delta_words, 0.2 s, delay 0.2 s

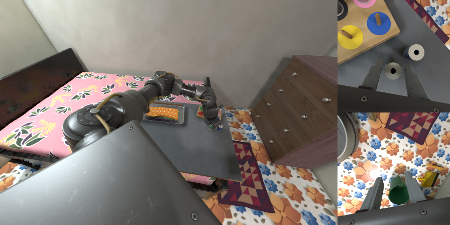R 515 498 -73, 11 99 6, 88 -12 46, 40. L 301 619 463, 38 91 18, 43 -1 -90, 40. Base. Head 50 47. Camera 1396, 0 73 68, 100 0 0

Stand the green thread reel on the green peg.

R right 0 L down 5 tipaway 0 close 17
